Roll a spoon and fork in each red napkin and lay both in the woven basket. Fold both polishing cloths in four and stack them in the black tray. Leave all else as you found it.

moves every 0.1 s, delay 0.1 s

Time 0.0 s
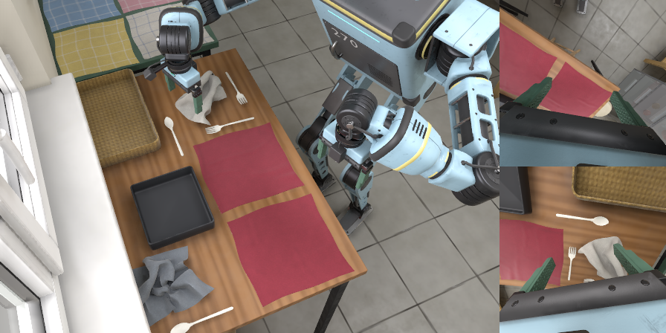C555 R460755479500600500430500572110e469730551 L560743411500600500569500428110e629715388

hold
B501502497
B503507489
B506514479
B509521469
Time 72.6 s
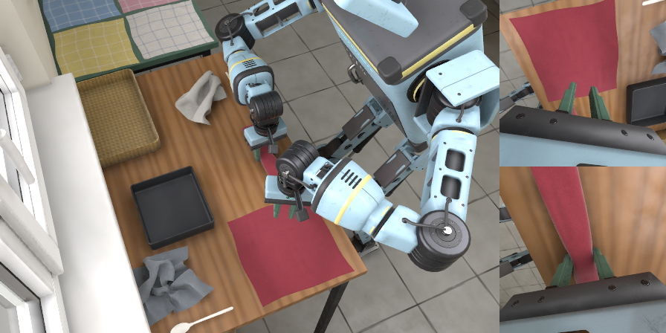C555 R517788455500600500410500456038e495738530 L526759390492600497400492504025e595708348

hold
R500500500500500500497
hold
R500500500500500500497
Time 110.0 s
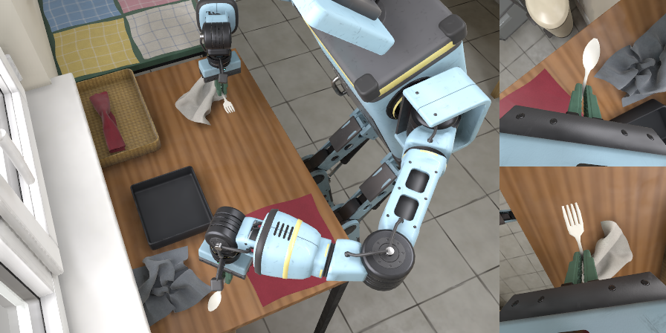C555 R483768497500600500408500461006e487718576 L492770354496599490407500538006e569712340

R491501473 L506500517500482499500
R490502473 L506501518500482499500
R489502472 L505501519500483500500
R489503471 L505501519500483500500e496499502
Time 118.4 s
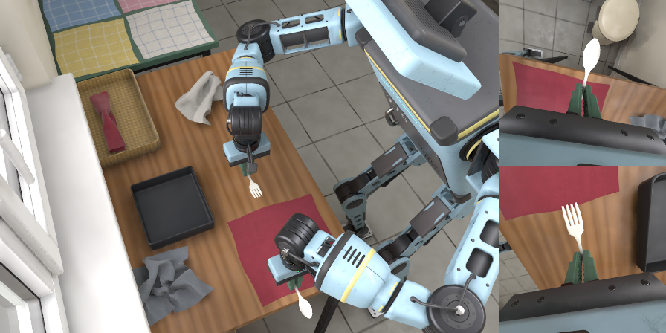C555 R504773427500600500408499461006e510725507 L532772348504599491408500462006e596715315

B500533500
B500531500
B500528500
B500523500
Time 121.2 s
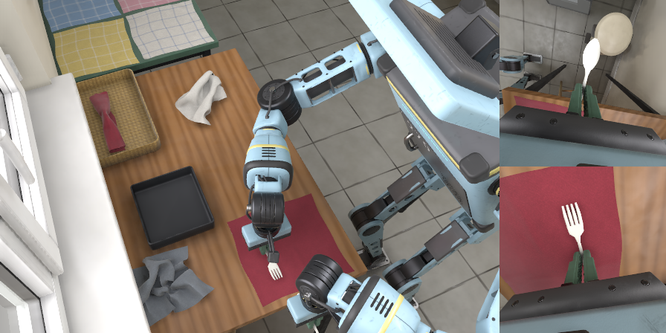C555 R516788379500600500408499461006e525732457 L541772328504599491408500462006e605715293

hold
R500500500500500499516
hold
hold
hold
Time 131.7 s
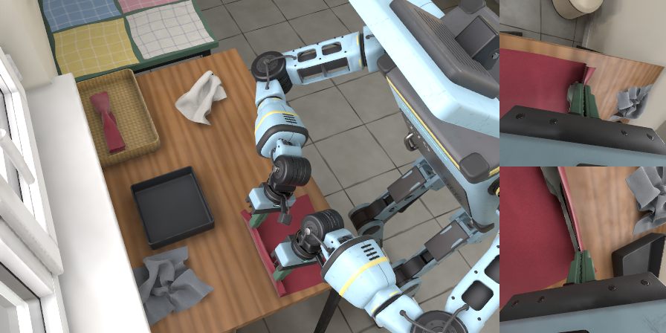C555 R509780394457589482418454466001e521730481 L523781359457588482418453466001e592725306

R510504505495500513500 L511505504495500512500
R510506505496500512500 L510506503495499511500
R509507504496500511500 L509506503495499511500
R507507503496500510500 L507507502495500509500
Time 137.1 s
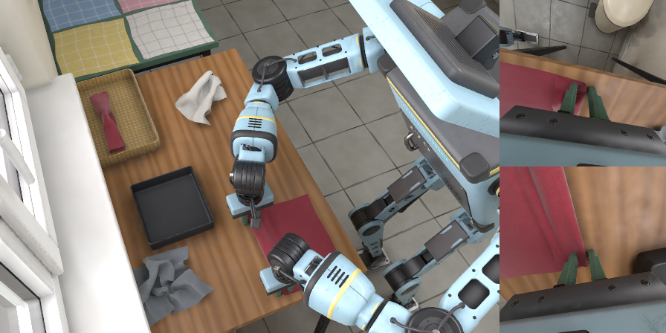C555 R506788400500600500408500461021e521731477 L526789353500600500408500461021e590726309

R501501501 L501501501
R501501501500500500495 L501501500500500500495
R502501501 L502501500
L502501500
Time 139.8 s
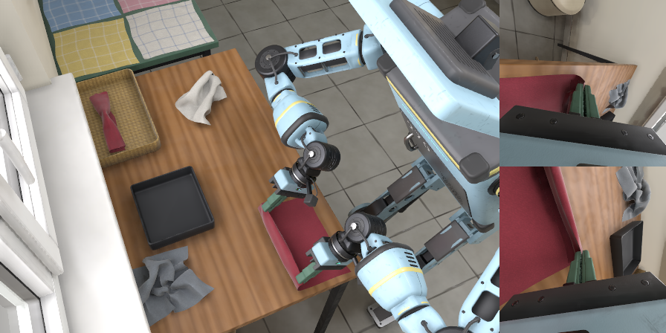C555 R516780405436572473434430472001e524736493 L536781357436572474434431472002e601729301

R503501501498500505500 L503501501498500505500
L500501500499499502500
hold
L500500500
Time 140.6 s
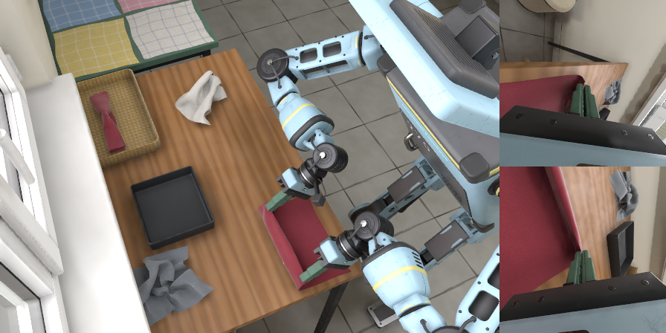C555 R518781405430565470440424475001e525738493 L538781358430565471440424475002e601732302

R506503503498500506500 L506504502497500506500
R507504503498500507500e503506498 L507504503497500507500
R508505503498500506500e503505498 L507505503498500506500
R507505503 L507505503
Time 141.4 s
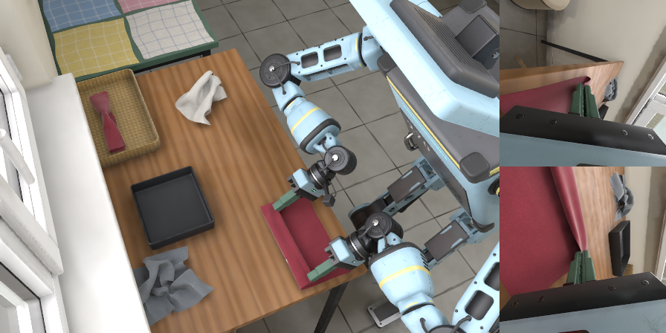C555 R523784408425558468447419477001e527742493 L543785360425558469446419478002e602737303

hold
hold
hold
L500501500
R500500500500500500510 L500501500500500500514
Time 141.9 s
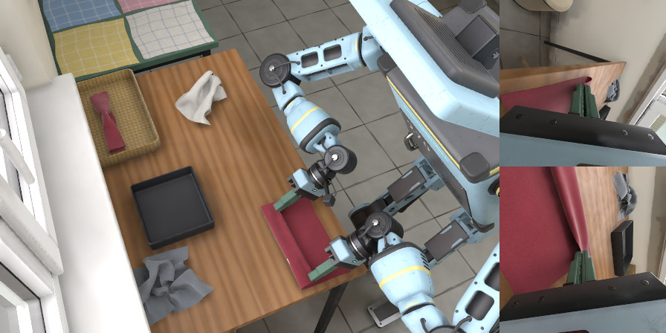C555 R524785408426560469445420477001e527742493 L543785360426560469445420477002e603737303

L500500500500500500510
hold
hold
hold
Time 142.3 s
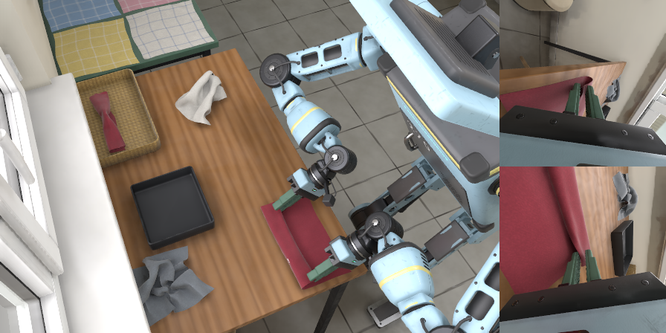C555 R524785408426560469445420477011e527742493 L543785360426560469445420477012e603737303

hold
hold
hold
hold
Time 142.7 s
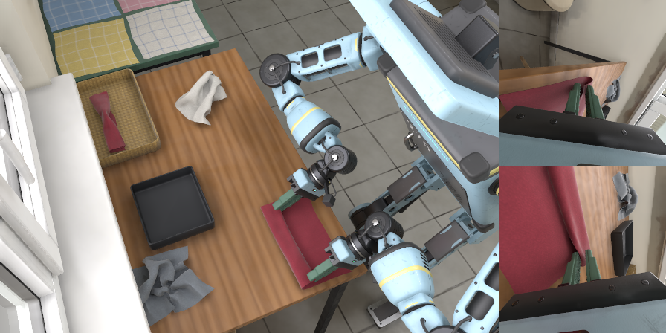C555 R524785408426560469445420477011e527742493 L543785360426560469445420477012e603737303

hold
R502499501501500498500 L502499501501500498500
R504498502502500497500 L505498501502500496500
R505496503502501495500 L506497501502500495500
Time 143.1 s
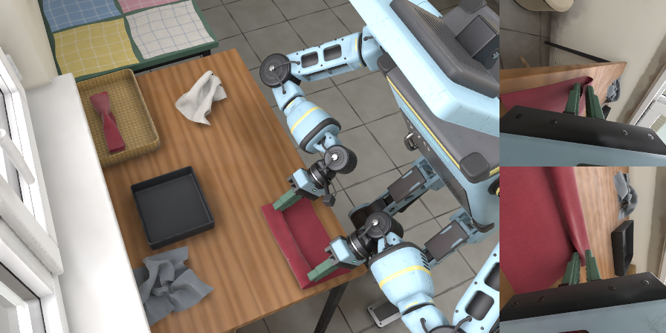C555 R524784408427561469444421476011e527742493 L544785361427561469444421477012e603737303

R506495503502501493503 L506495502502500494503
R505494502503500492500 L504494502503500492500
R502493501504499490506 L503493501504500490504e496488496
R499492500506500488500 L500492500506500487500
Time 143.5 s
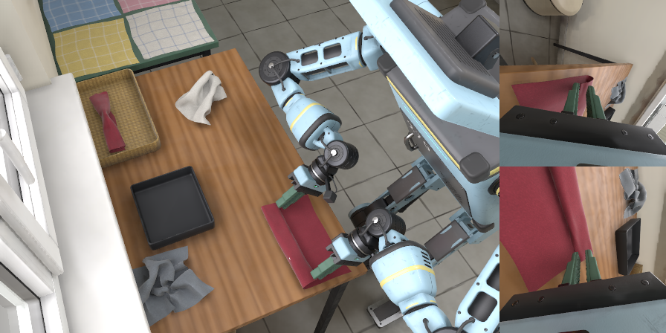C555 R526782409433569472437427474011e527740494 L546783361433568472437427474015e603735302

R499492500506500486508 L499491500506500485500
R498493499506500484500 L498493499506500484500
R497495499507500484500 L498495499507500484503
R495498498507500484500 L496497498507500485500
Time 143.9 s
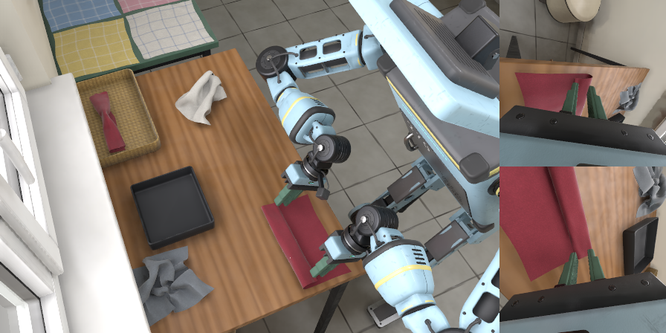C555 R526779409448583478423444468019e524736493 L546780361449583478423444468018e601729300

R494500497506500485500e495489496 L493499497506500485500
R491500496506500485500 L490500496506500485500
R488500495506500486500 L488500496506500486500
R489501495505500488500 L488500496506500488500
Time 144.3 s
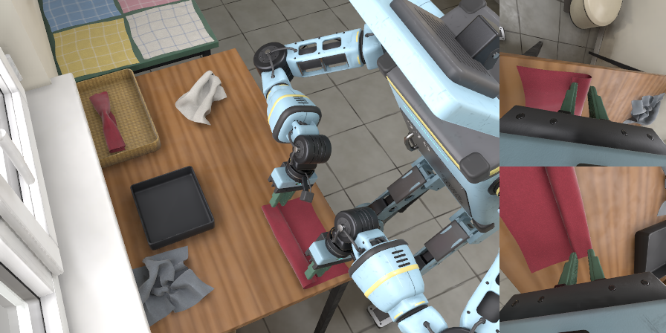C555 R523779408469594488413466464019e522731491 L543779360469594487413466464021e599725300

R491500496503500491500 L491500497504500491500
R495499498501500495500 L495500498502500495500
hold
hold
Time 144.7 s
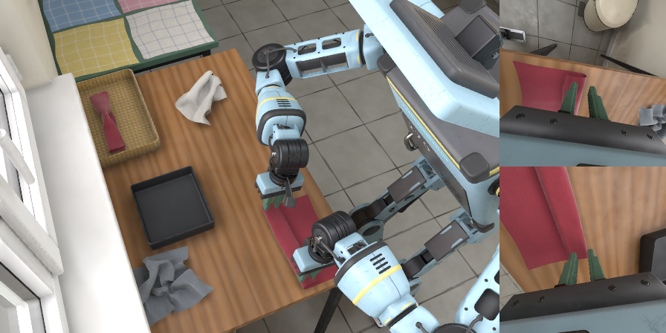C555 R519779406482598493409481462019e521730488 L539779358482598493409481462021e597724302

hold
R497504499502500496503 L500503499502500497500
R495507498503500492500 L499506499503500493503
R495511497504500490500 L498510499504499490500
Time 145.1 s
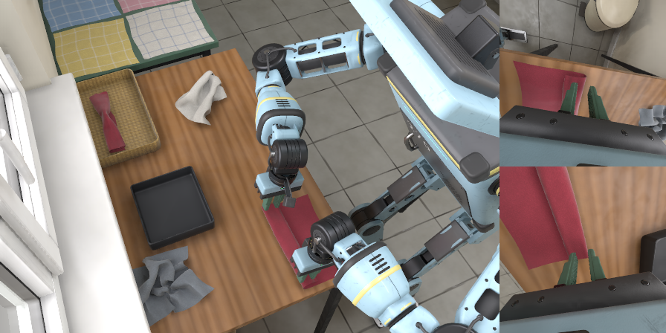C555 R519779406484599494409483462022e521730488 L539780358484599494409483462021e597724301

R496513498504500490500 L498513499504500490500
R498515498503500493500 L498515499503500492500
R499515499502500496500 L499515500502500496500
R500513500501500498500 L500513500501500498500
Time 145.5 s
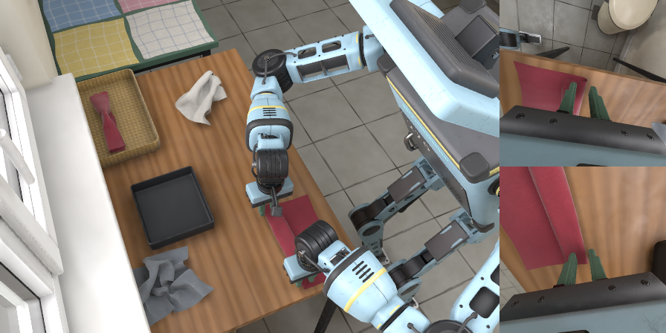C555 R517785405498600499408497461022e522732484 L538785358498600499408498461024e595727304

R500509500500500499500 L500509500
L500504500
L500502500500500500500
hold
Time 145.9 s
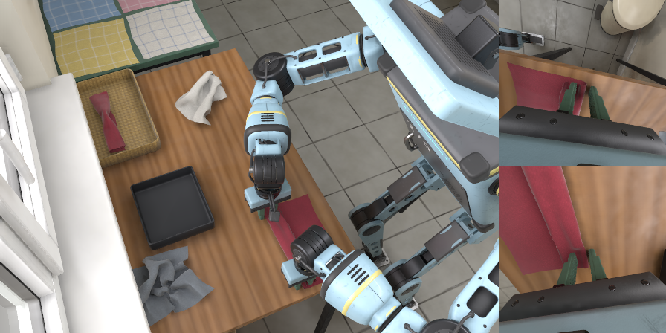C555 R517788405500600500408500461022e522733483 L538789358500600500408500461024e595728305

hold
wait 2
R500501500500500500492 L500501500500500500491
R501501501500500500486 L501501500500500500485e499497499
L501502501
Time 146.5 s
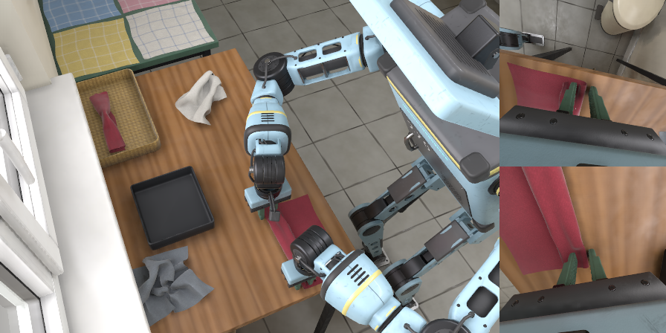C555 R517788405500600500408500461022e522733483 L538789358500600500408500461019e595728305

R501501501500500500495 L501502500500500500495
L502501500500500500495
R501502501
L502502500
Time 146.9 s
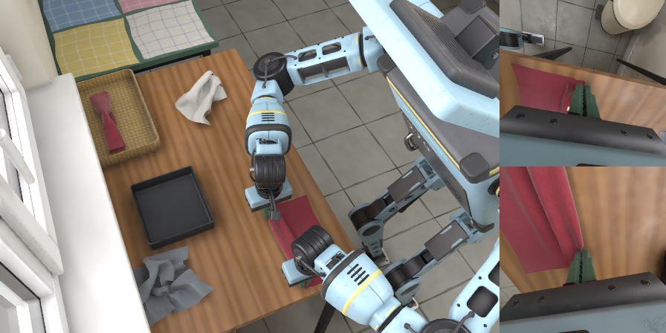C555 R518788405500600500408500461002e522734484 L539789358500600500408500462003e595728304

hold
hold
hold
hold
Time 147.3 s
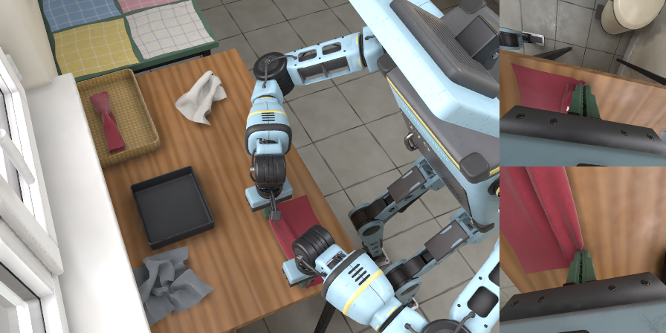C555 R518788405500600500408500461002e522734484 L539789358499600500408500462003e595728304

hold
hold
hold
hold
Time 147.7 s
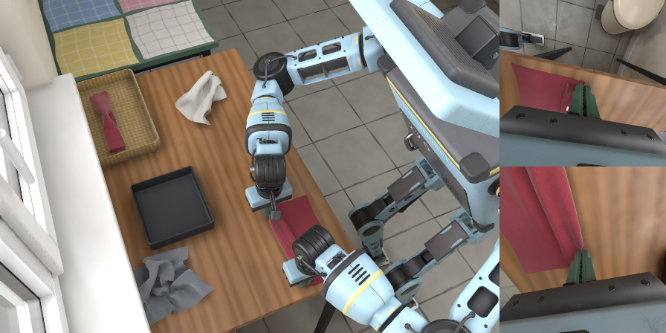C555 R518788405500600500408500461002e522734484 L539789358499600500408500462003e595728304

hold
hold
hold
hold
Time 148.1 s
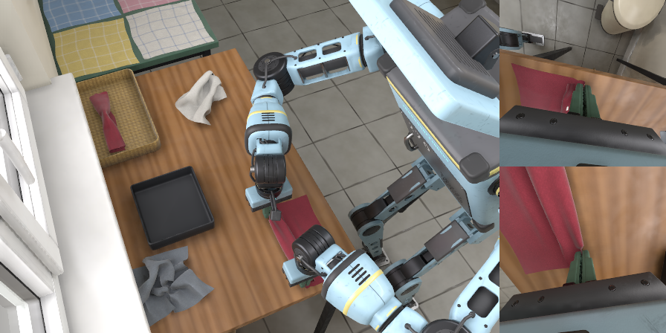C555 R518788405500600500408500461002e522734484 L539789358499600500408500462003e595728304

hold
hold
hold
hold
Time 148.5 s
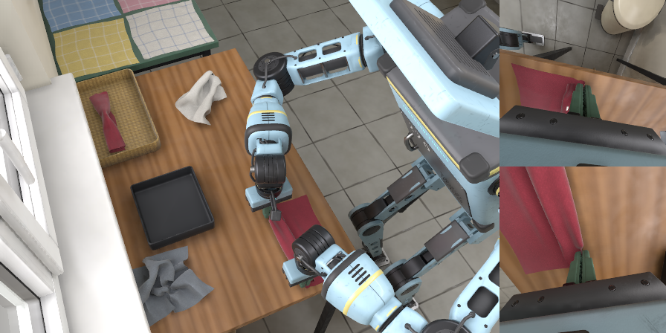C555 R518788405500600500408500461002e522734484 L539789358499600500408500462003e595728304

R500500500500500502500 L499500499499500501500
R499498500499500504500 L497498498498500504500
R497495499497500507500 L495495497497500507500
R496492499496500509500 L494493497496500508500
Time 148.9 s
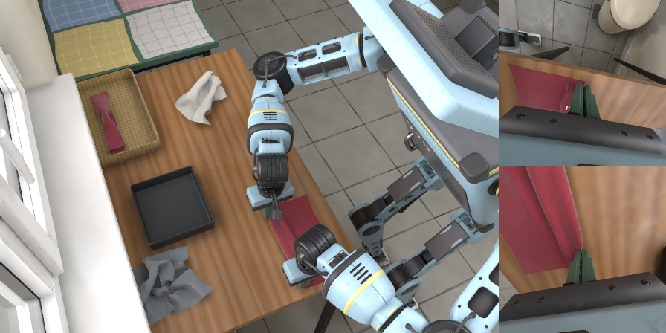C555 R518788405496600499408496461002e522734484 L538788358496600498408495462003e596728304

R496491499496500511500 L495491498495500510500
R497491499495500512500 L496491498495500513500
R498491499494500514500 L497491498494500515500
R498491500494500516500e500496508 L498492499493500515500
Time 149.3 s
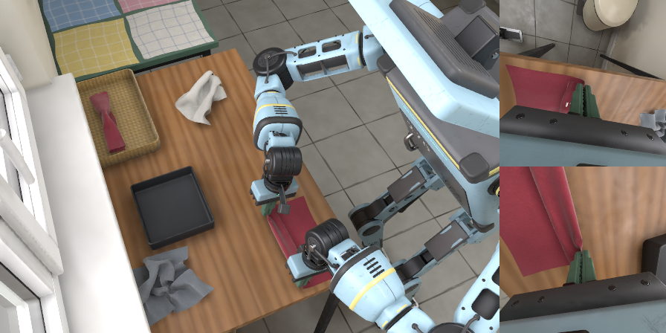C555 R516784405480597491410478462002e522733487 L536784357479597491410477463003e597726302

R499493500494501517500 L499493500493500516500
R501494500493500517500 L501494500493500516500
R503496502493500516500 L503495500493500517500
R504496502493500517500 L504496501493500517500
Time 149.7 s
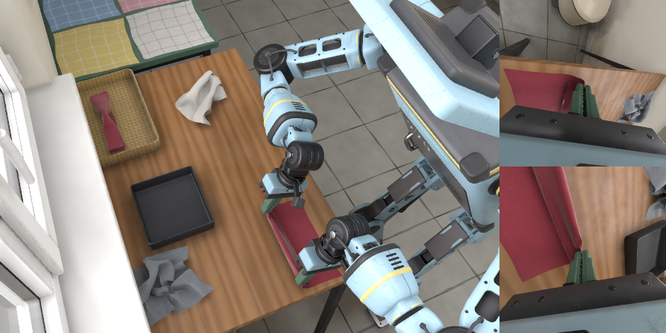C555 R516781405456588482419453466002e522732491 L536781357457588482418453466003e599727300

R505498502494500517500 L506499502493500516500
R506500503494500516500 L507501502493500516500e502509502
R507502504494500516500 L507502503493500516500
R507502503494501516500e504510501 L506502503494500516500
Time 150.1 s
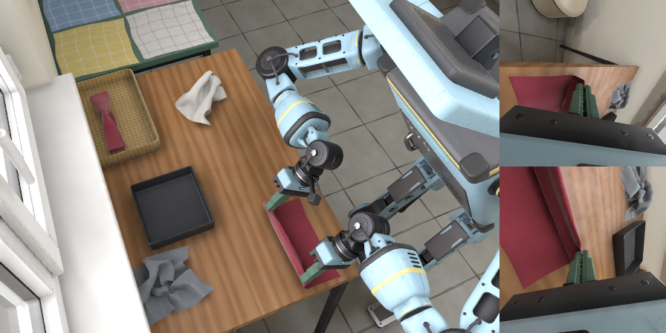C555 R518780406437573474433432471002e524736493 L539781358437573474433431472003e602730300

R506502502494501514500 L506503502494500514500
R505503502495500512500 L505503502495500512500
R504504502496500509500 L503503502496500509500
R502503501497500506500 L502503501497500506500
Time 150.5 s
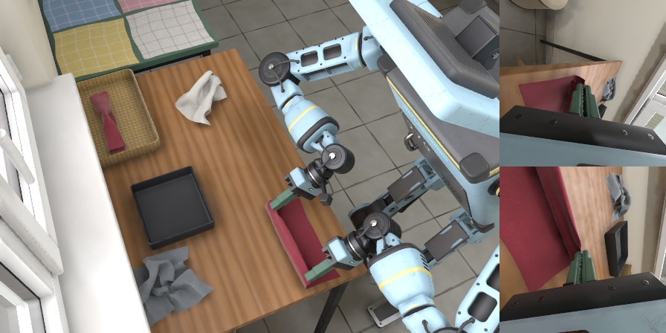C555 R521781407424557468448418478002e527741493 L541782359424557469448418478003e603736302

R500501500499500503500
R500501500
L500500500500499501500
hold
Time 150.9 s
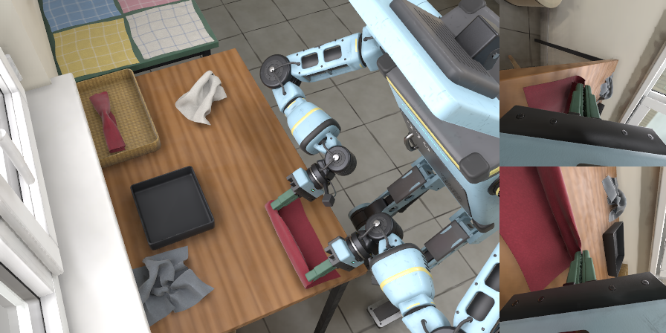C555 R521782407422553467451415479002e528743493 L541782359422553468451415480003e603737303

L500501500500500500500
L500500499
L500500499
hold
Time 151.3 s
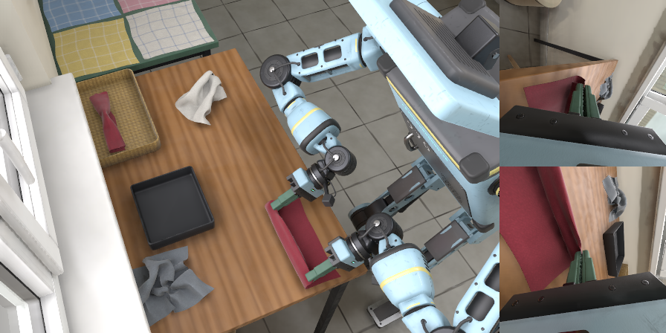C555 R521782407422553467451415479002e528743493 L541782359422553468451415479003e603738303

hold
hold
R499500501
hold
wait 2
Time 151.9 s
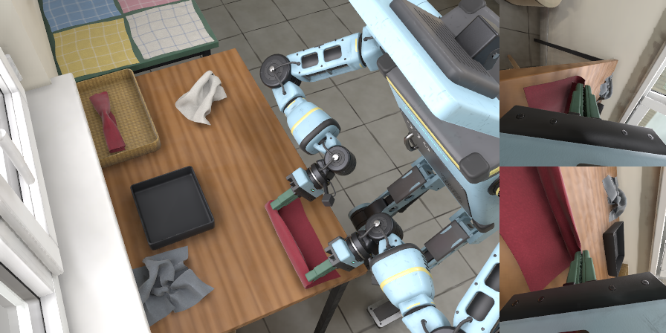C555 R521782407422553467451415479002e528742493 L541782359422553468451415479003e603738303

R501501501 L502501500
R503501502 L504501501
R506502503 L506502502
R508503503 L507503503
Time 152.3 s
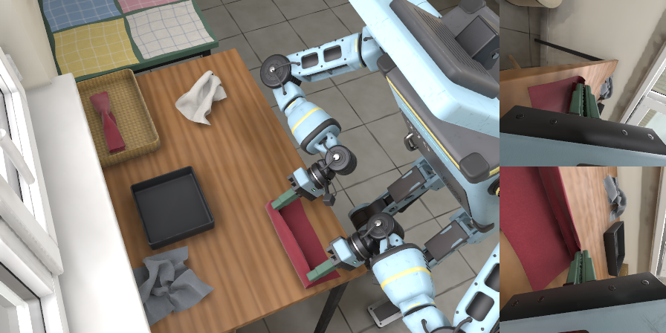C555 R522782407422553467451415479002e528743494 L542783359422553468451415479003e603738303

R509504504 L509503503500500499500
R509504504501500499500 L510504503
R508503504501500498500 L509504503501500498500
R508503504501500497500 L508504504501500497500e499501501
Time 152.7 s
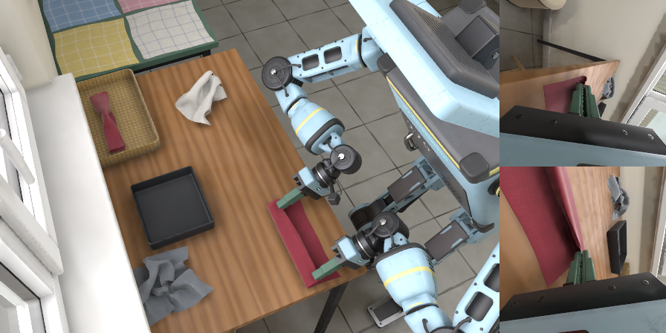C555 R526784409423554467450416479002e529745494 L546784361422554468450416479003e604740304

R506503503501501498500 L507503502501499497500e498499501
R504503502501501498500 L505502502
L502501501500500499500
R501500501 L501501500
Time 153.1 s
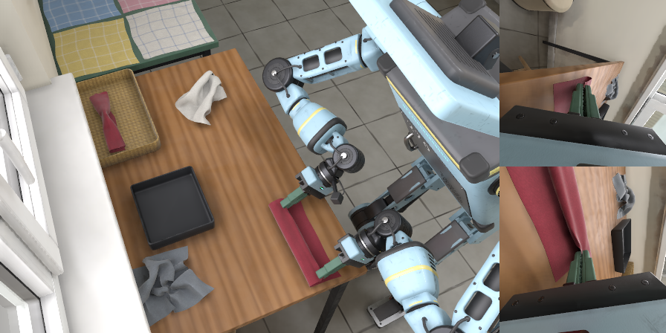C555 R528785410424557468447418478002e530746494 L549785362424557468448418478003e604740304

hold
hold
hold
hold
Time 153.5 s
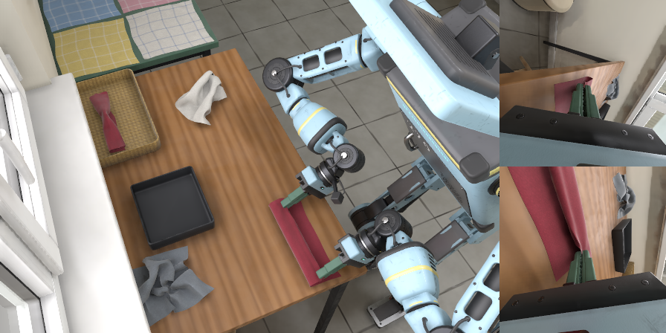C555 R529785410424557468447418478002e530746494 L549785362424557469447418478003e604740304

hold
hold
hold
hold
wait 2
